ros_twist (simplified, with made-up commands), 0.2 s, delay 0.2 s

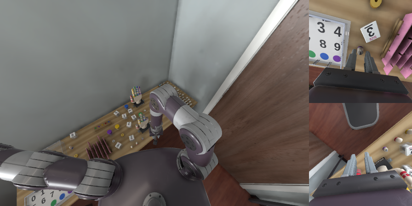R 294 -63 113, 0 -1 -100, 2 100 -1, 26. L 153 510 52, -1 0 -100, 54 -84 0, 26. Base. Camera 15 -9 901, 60 -9 -79, -15 -99 0

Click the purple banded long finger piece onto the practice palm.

right_twist: {linear: {x: 0.000, y: 0.000, z: 0.000}, angular: {x: 0.00, y: 0.00, z: 0.00}}
right_gripper: {position: 0.026}
left_twist: {linear: {x: 0.002, y: 0.004, z: -0.031}, angular: {x: 0.00, y: 0.00, z: 0.00}}
left_gripper: {position: 0.026}
cmd_vel: {linear: {x: 0.000, y: 0.000}, angular: {z: 0.00}}
